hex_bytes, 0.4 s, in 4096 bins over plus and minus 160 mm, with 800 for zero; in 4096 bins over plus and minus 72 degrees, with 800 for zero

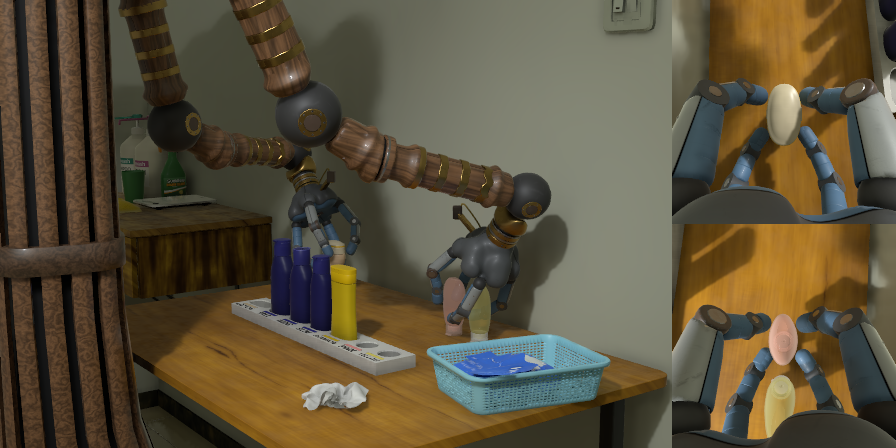R 226 435 1777, -37 80 47, 90 43 -1, 51, tips 0 -34 178, 33 0 179, 0 36 178, -33 0 179. L -9 402 2116, 32 78 -54, -32 -45 -83, 61, tips 0 38 178, 39 0 179, 0 -42 178, -39 0 179. Camera 495, 0 15 99, 100 1 0

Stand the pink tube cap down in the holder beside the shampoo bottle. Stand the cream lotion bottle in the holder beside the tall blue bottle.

800800800800800800CBF80083E8007CA8008018007C780181F8008037FC801802800800800BDB8007C28007C780080080082A800839800800
